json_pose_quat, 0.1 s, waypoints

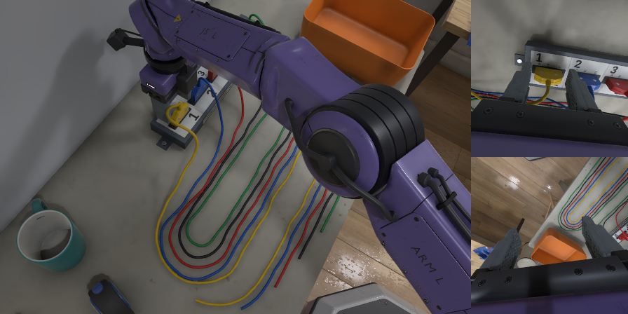R 421 51 359, 0 0 -100, 0 100 0, 94. L 617 486 63, -3 -4 -100, 70 -71 0, 53. Camera 203 542 701, 40 -20 -89, -25 -96 10
{"right": {"position": [0.421, 0.051, 0.359], "rotation": [0.000, 0.000, -1.000, 0.000], "gripper": 0.094}, "left": {"position": [0.617, 0.486, 0.063], "rotation": [0.011, 0.925, 0.378, -0.021], "gripper": 0.053}}

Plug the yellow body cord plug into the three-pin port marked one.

{"right": {"position": [0.421, 0.050, 0.359]}, "left": {"position": [0.608, 0.478, 0.130], "rotation": [0.015, 0.926, 0.376, -0.024]}}
